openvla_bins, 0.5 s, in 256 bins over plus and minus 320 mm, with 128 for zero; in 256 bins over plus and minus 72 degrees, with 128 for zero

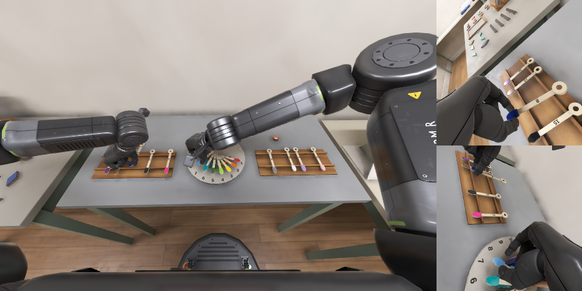R -74 49 541, 0 64 77, -75 -52 42, 9, tips 15 29 124, 15 64 126, 7 44 74, -10 40 66, -21 39 60. L -326 64 542, 0 64 77, 100 4 -3, 3, tips 15 -33 124, 16 -59 125, 7 -44 66, -10 -40 59, -21 -38 55. Base. Head 0 49. Camera 1390, 0 -63 -77

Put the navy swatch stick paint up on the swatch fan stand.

179 128 128 129 113 110 26 128 128 128 128 128 128 128 128 128 128 128 128 128 128 128 159 106 108 128 156 163 0 128 128 128 128 128 128 128 128 128 128 128 128 128 128 128 128 128 128 128 128
